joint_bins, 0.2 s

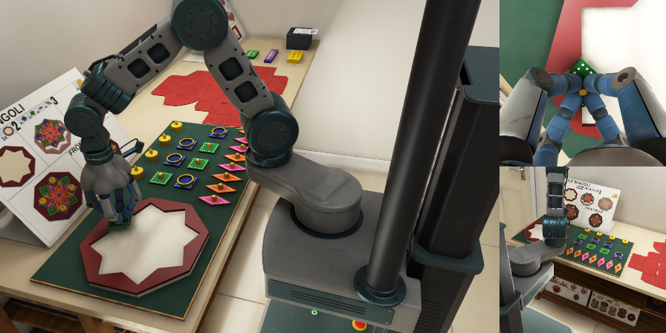R joints 25 -54 20 111 1 49 -85, 528 105 55, 0 -1 -100, -41 91 -1, 10, tips 0 -15 157, 15 0 157, 0 15 157, -14 0 157. Torso joints 534. Base. Camera 7 636 665, 27 -76 -59, -95 -31 -4

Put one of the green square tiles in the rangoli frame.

127 128 129 129 128 126 129 0 128 128 128 128 128 128 128 128 128 128 128 128 128 128 128 128
